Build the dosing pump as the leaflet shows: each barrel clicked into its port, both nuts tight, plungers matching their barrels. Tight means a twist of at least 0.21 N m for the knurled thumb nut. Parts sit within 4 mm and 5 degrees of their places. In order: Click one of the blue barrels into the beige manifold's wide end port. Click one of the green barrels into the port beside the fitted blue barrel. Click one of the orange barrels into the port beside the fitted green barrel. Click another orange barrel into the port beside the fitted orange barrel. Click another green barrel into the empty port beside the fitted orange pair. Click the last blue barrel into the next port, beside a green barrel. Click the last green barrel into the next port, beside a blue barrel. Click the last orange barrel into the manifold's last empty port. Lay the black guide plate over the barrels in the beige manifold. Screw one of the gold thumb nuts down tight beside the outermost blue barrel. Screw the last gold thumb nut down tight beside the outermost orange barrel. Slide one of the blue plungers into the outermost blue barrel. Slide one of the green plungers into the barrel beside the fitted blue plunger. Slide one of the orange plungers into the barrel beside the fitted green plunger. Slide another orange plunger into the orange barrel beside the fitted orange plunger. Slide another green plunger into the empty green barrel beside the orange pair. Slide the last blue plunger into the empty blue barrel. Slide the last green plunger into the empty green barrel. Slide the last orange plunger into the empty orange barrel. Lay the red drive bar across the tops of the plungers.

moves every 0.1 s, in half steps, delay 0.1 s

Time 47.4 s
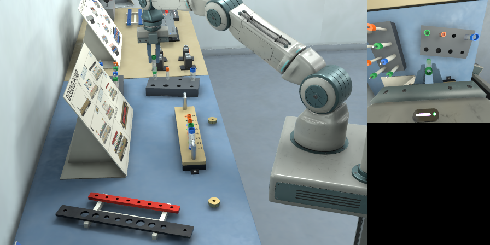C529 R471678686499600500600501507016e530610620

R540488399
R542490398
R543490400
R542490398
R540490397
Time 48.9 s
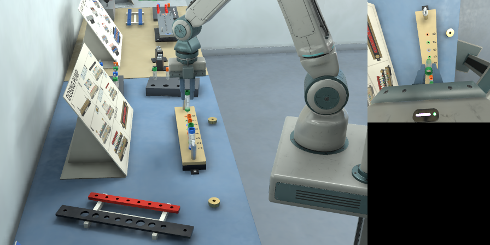C529 R501681609500600501600500507016e558565575

R500516497
R500506500
hold
hold
hold
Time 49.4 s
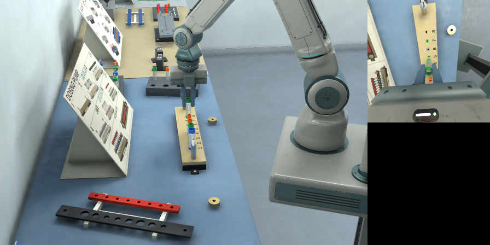C529 R501685608500600501600500507016e555566574

hold
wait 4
R500512500
R500524500
R500532500
R500532500
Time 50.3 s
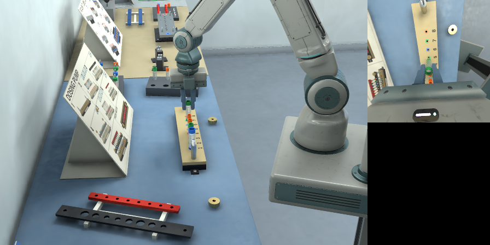C529 R501689608500600501600500507016e553567575

R500528500
R501522501
R501518501
R500516500
R500516500
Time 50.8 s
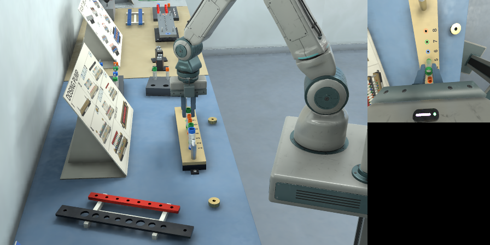C529 R501695608500600501600500507016e549569577

R500518500
R500510500
R500500500
hold
hold
R500496500500500500513
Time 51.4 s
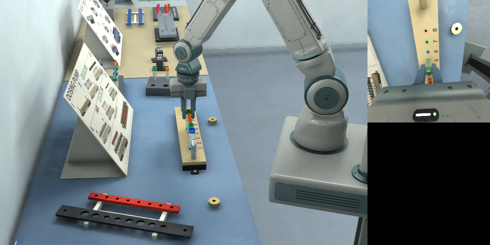C529 R501696608500600501600500507016e548570577

hold
R500498500
hold
R500498500
R500484500
R500464500
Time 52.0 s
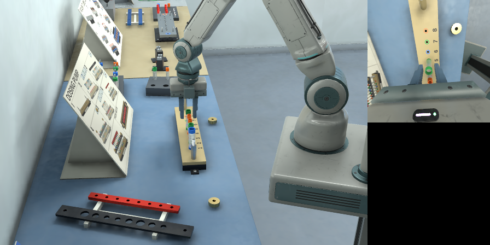C529 R501695608500600501600500507029e549570577

R501434501
R501410507
R501408527
R501422551500500500504
R503456579
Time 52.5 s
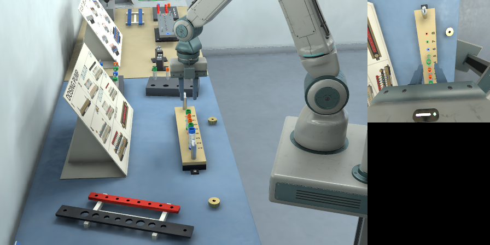C529 R501677610500600501600500507029e560564575

R507490598e476514530
R506508606e462522538
R505508608
R508506608
R508506608500500500500
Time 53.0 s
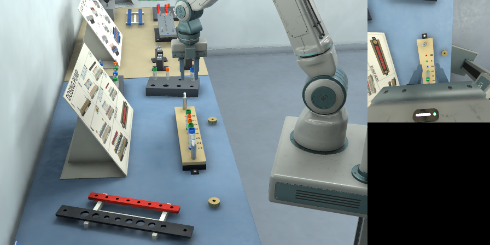C529 R502673635500600501600500507033e556567583

R505508608
R505508608
R506508606
R506508606e474546560
R505512605
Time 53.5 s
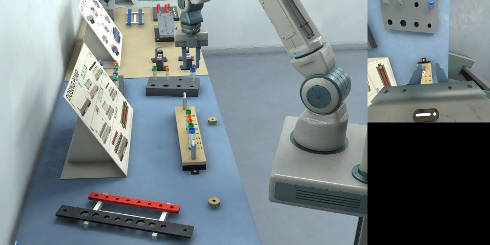C529 R504675664500600500600500507033e549576600

R504514603501500499500
R505518605
R507524604
R505534596500500500500
R503544585
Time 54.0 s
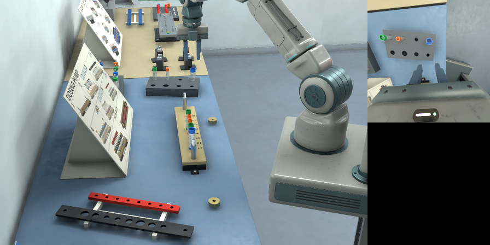C529 R506679693500600500600500507033e544592619

R501546554
R501540521
R500526503
R500516500
hold
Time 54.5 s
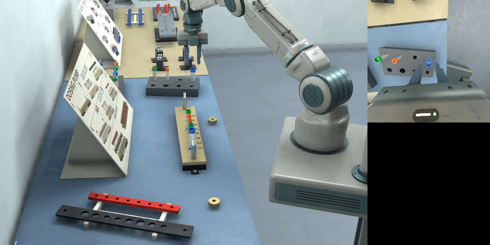C529 R506689705500600500600500507033e543605630

hold
hold
R500500500500498500500
R500502500
R500516500
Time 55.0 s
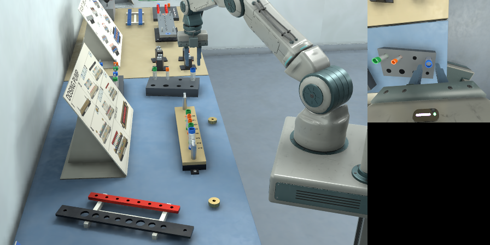C529 R506690705500600500600500507033e543605630

R500532497e490512501
R499542499e489516502
R499542499e491516505
R503530500e496512504
R503516500
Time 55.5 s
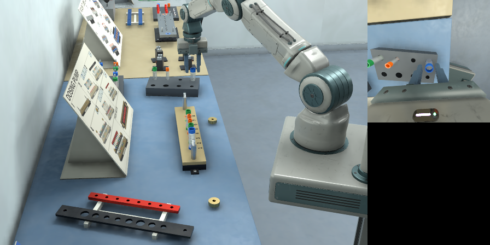C529 R506698705500600500600500508033e541609631

R500504500
hold
R500500500500500500467
R500500500
hold
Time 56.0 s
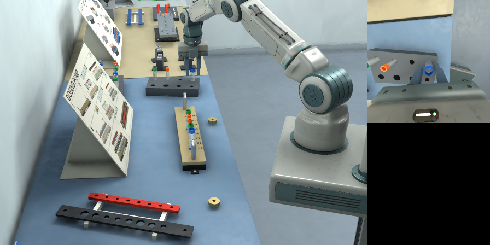C529 R506700705500600500600500508020e541610631

hold
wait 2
R500482500
R500460500
R500430497
R499410493
